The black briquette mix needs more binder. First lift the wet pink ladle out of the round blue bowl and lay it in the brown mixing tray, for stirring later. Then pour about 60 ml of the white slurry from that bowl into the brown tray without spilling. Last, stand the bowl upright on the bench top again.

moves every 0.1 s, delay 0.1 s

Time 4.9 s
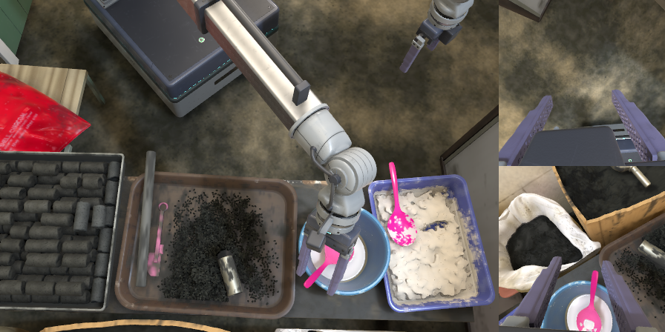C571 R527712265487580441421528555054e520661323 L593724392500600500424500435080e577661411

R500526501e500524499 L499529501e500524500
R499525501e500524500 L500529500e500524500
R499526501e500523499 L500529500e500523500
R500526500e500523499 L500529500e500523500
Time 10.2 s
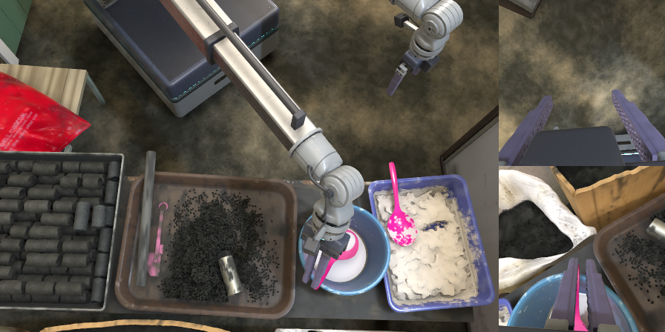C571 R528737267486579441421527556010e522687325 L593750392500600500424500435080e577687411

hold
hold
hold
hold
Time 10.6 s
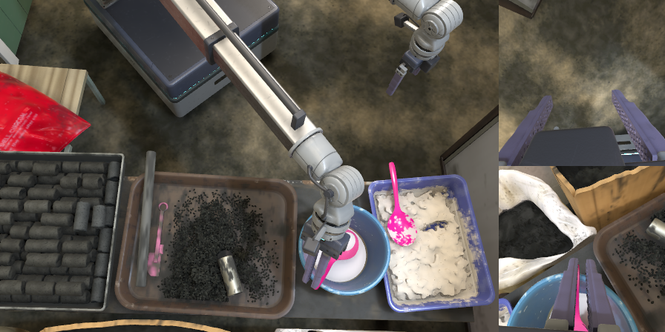C571 R528737267486579441421527556010e522687325 L593750392500600500424500435080e577687411

hold
hold
hold
hold
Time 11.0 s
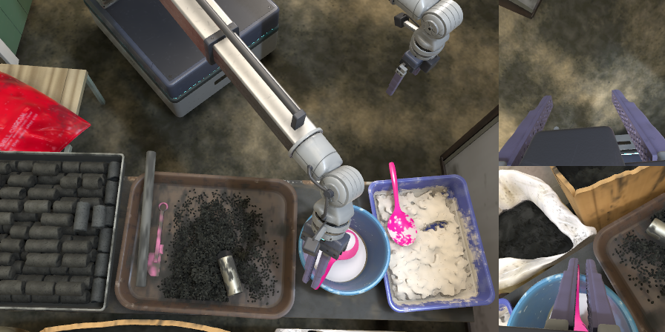C571 R528737267486579441421527556010e522687325 L593750392500600500424500435080e577687411

hold
hold
hold
hold
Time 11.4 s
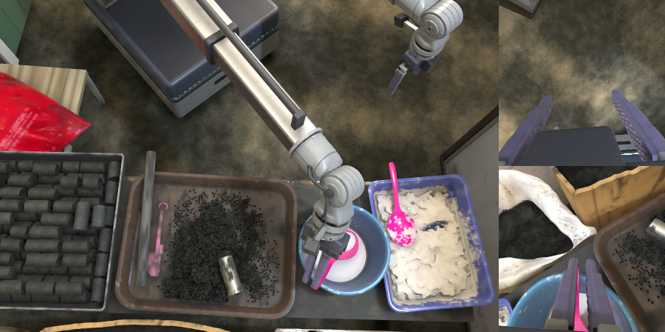C571 R528737267486579441421527556010e522687325 L593750392500600500424500435080e577687411

R504498503500499501524
R508497507499499502500
R514496512499498503500
R518495515499497504500
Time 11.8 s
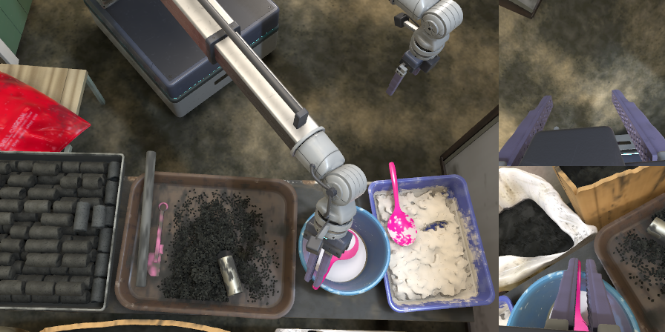C571 R531737269485579440420526555010e526687327 L593750392500600500424500435080e577687411

R521495516499496505500
R520495516499496505500
R516496513499497504500
R512497510500498503500
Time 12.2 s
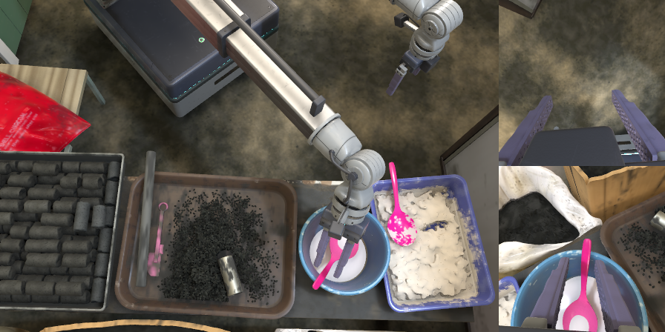C571 R538736275483577439416522551034e532687332 L593750392500600500424500435080e577687411

R506498505
hold
hold
hold
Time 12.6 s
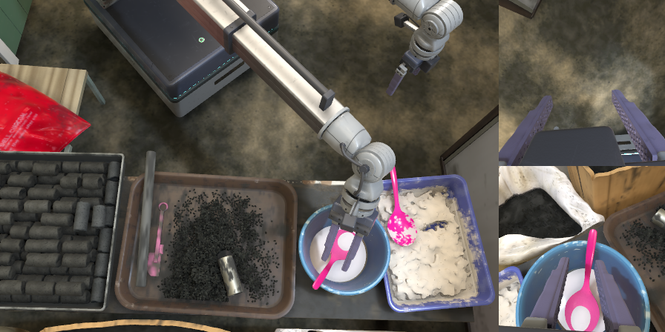C571 R541735277482577438415519549034e536687335 L593750392500600500424500435080e577687411

R499503500e499505501 L499503500e500505500
R499511500e499513501 L499511500e500513500
R500520500e499520500 L500520500e500520500
R500526501e499524499 L500526501e500524500
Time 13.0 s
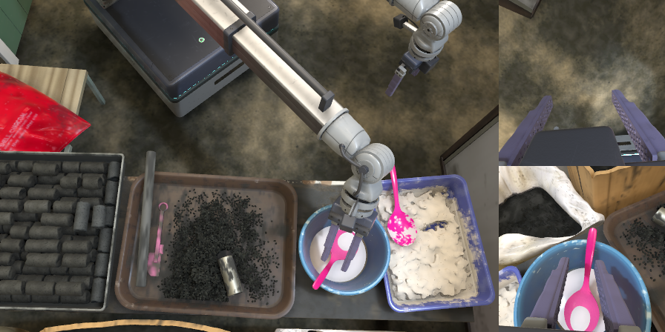C571 R541739277482577438415519549034e536691334 L593753392500600500424500435080e577691411

R499528501e498524497 L500529501e500524500
R499527500e498524498 L500529501e500524500
R500525500e499523499 L500528500e500523500
R500520501e500523503 L500523500e500523500
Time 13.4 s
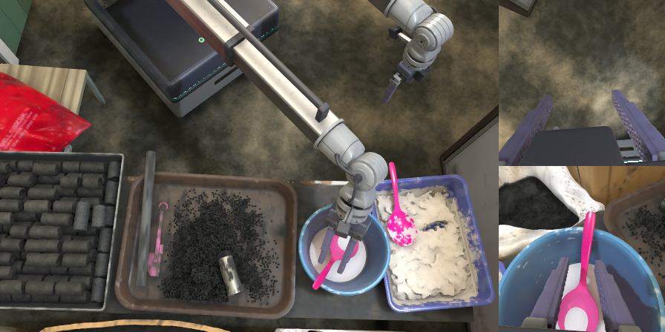C571 R541749277482578440415519549034e535702334 L593763392500600500424500435080e577702412

R500511501e500516504 L499514500e500516500
hold
hold
hold
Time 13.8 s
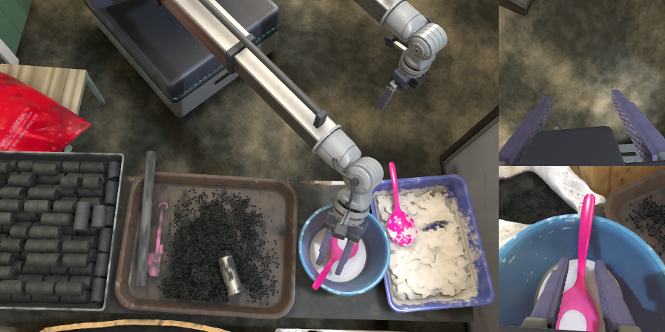C571 R541754277482577438415520549034e535706335 L593769392500600500424500435080e577706411

hold
R501498500500496502482
R504498500501493503500
R506498498501489504500
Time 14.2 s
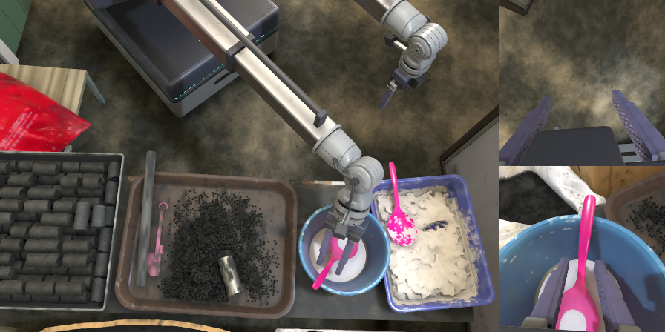C571 R541754277483577438413518546034e535706335 L593768392500600500424500435080e577706411

R508498497501487505500
R509498496501485505500
R511498496501484505500
R511498496500484505500
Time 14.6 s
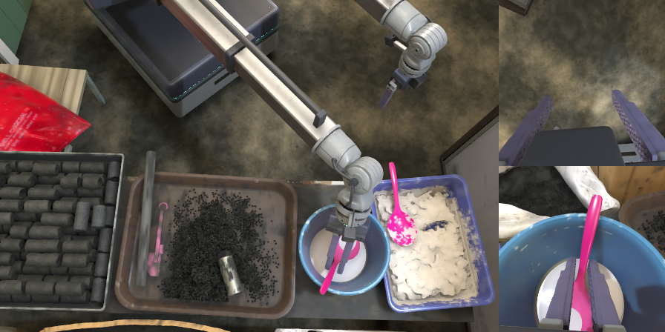C571 R545754276489577437405511529016e535706334 L593768392500600500424500435080e577706411

R511498497500484505500
R510498498500485505500
R510498499500486505500
R508499500500489504500
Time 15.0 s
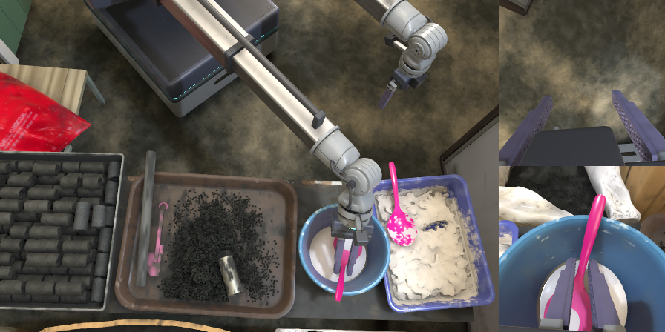C571 R549754274497576436400504508016e534706334 L593768392500600500424500435080e577706411

R506499501500492503500
R502498501500495501500
hold
R499498500500500500500
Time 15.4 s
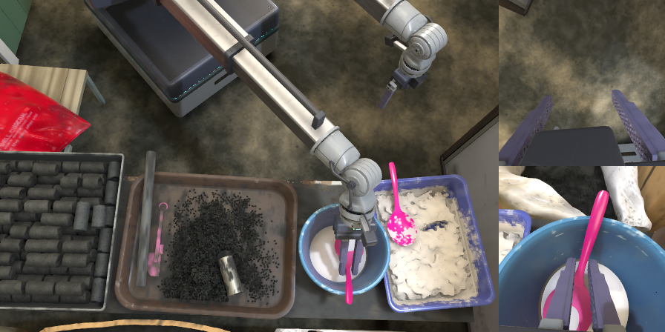C571 R551754275501577436400500498016e534706334 L593768392500600500424500435080e577706411

hold
hold
hold
hold
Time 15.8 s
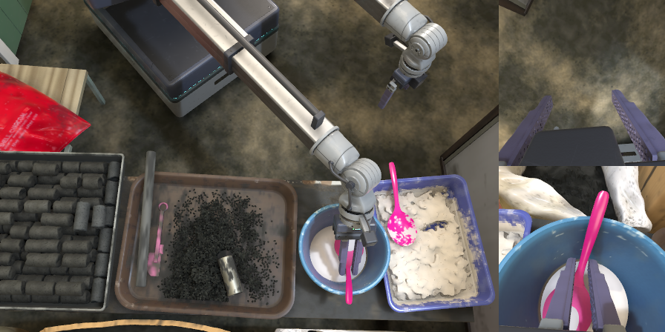C571 R551754274501577436400500498016e534706334 L593768392500600500424500435080e577706411

hold
hold
R500498501500500500497
hold
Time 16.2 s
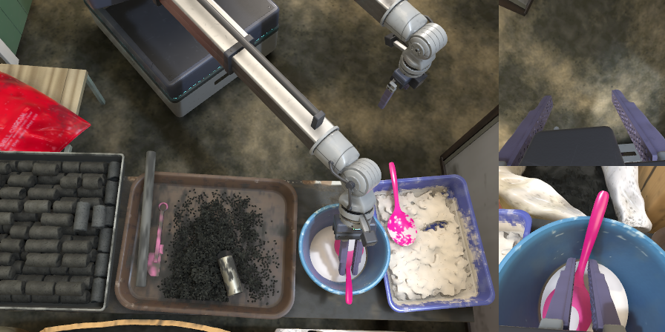C571 R551754274501577436400500498016e534706334 L593768392500600500424500435080e577706411

hold
hold
hold
hold
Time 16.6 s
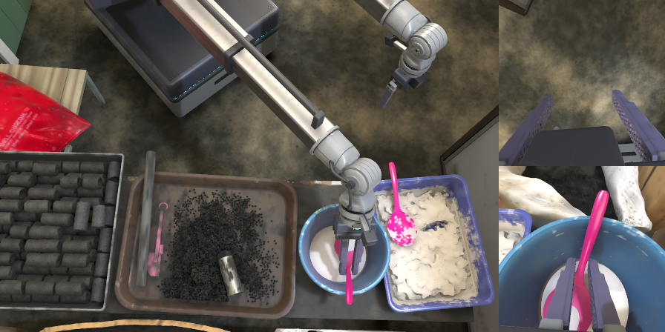C571 R551754275501577436400500498016e534706334 L593768392500600500424500435080e577706411

hold
R499498500500500500497
hold
R500498500500500500497
